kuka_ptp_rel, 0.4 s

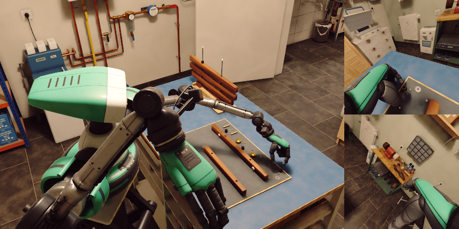R joints 151 50 -96 80 -92 113 -130, 431 -321 594, 0 0 -100, 88 -48 0, 96, tips 15 -12 123, 21 106 124, 4 106 125, -13 107 122, -28 104 102. L joints 67 59 -73 62 96 -38 10, 629 403 64, 7 -37 -93, -99 -17 -1, 14, tips 15 -27 125, 15 -67 125, 6 -44 74, -10 -41 66, -21 -39 60. Torso joints 310. Base. Camera 523 -716 1096, -27 77 -58, 95 30 -5

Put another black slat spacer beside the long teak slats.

R: PTP_REL {A1 -0.04, A2 -0.03, A3 -0.02, A4 -0.06, A5 -0.02, A6 -0.03, A7 -0.03}
L: PTP_REL {A1 -0.56, A2 -1.95, A3 0.69, A4 -3.25, A5 1.23, A6 -0.07, A7 -2.66}
L: GRIP(13.9)
